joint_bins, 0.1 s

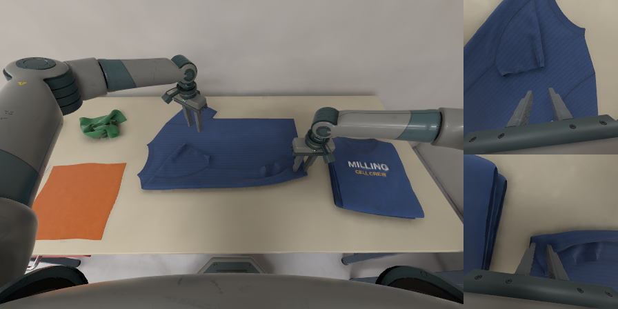R joints 76 49 -105 110 71 -70 65, 526 -276 824, 1 -1 -100, -1 100 -1, 29. L joints 84 25 -103 75 88 -74 17, 700 156 882, 0 0 -100, 57 82 0, 43. Torso joints 776. Base. Head 0 55. Camera 129 -1 1490, 57 0 -82, 0 -100 0

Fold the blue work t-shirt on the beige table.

127 129 128 130 127 128 129 57 128 128 128 128 128 128 128 85 128 128 128 128 128 128
